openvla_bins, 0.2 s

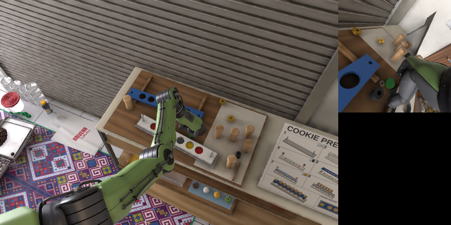R 96 86 1327, -1 62 78, 94 27 -21, 24, tips 16 19 106, 16 74 108, 6 43 74, -10 40 66. Base. Camera 1210, -4 -52 -85

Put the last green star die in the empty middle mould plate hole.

129 133 136 137 130 123 65 128 128 128 128 128 128 128 128 128 128 128 128 128 128 128
